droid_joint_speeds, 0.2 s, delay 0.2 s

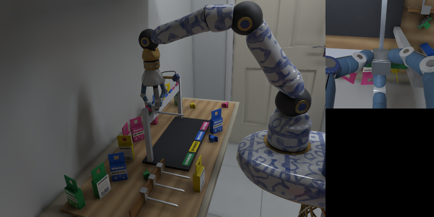R joints -30 27 -29 84 13 73 -63, 543 81 255, -1 -1 -100, 45 89 -1, 22, tips 0 -17 146, 17 10 146, -17 10 146. Torso joints 582. Base. Camera 147 926 673, 36 -83 -42, -93 -37 -7

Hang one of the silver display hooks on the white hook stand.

[0.02, 0.05, 0.02, 0.03, 0.02, -0.08, -0.01, 0.95, 0.000, 0.000, 0.000, 0.000, 0.000, 0.000, 0.000, 0.000, 0.000, 0.000, 0.000, 0.000, 0.00]
